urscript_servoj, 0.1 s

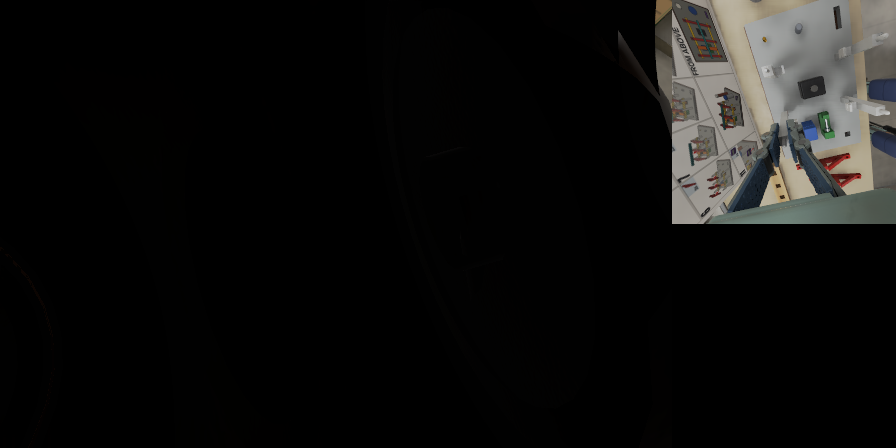R joints 7 37 -22 111 25 36 45, 448 -189 150, 1 1 -100, -100 -1 -1, 13. Torso joints 455. Base. Camera 251 -55 741, 24 -32 -92, -63 -77 10
servoj([0.1235, 0.6537, -0.3838, 1.9398, 0.4287, 0.6253, 0.7770])
rq_move(232)
set_torso([0.455])
set_base([0.000, 0.000, 0.0000])

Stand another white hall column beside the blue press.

servoj([0.1212, 0.6556, -0.3829, 1.9426, 0.4317, 0.6212, 0.7817])
rq_move(255)
